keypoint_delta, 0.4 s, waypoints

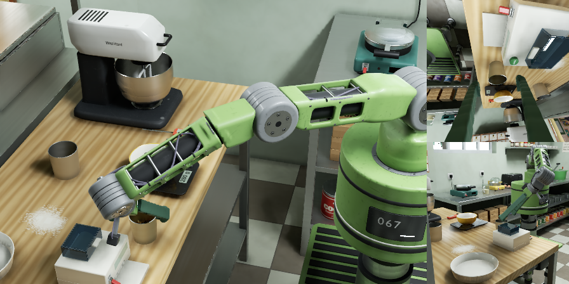R -223 1148 1287, 5 75 66, -100 1 6, 115. Camera 1276, -1 58 81, 100 2 0

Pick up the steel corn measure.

R501508502498501500498499499
